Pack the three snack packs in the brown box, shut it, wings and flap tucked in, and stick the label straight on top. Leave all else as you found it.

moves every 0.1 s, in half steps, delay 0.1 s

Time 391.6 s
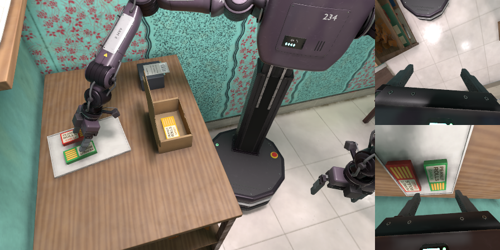C553 R403699384452584474548500412080e466600459 L616688328500600500598500480110e681602358

R492536494500502500500
R492548494
R494548498
R497542501
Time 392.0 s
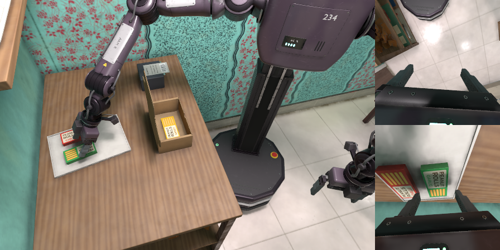C553 R400708382452584475547500412080e466605454 L616688328500600500598500480110e681602358

R502534501
R503518502
hold
hold
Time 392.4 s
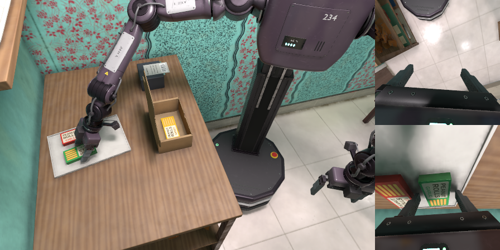C553 R400714382452584475547500412080e467610451 L616688328500600500598500480110e681602358

R503498502500500500468
hold
hold
R502496501
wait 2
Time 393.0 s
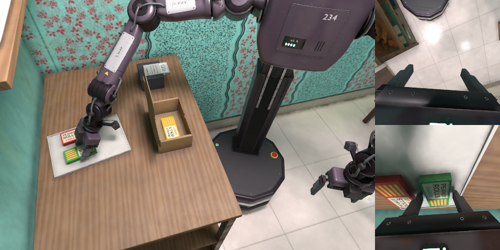C553 R400714382452584475547500412056e467610451 L616688328500600500598500480110e681602358

hold
hold
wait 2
R507470505
R513444509
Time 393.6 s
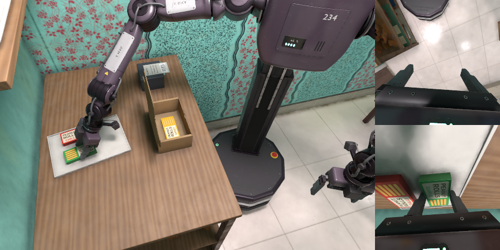C553 R400713382452584475547500412054e467610451 L616688328500600500598500480110e681602358

R521438534500496500500
R528444558500492500500
R532460583500490500500
R537478598500488500500
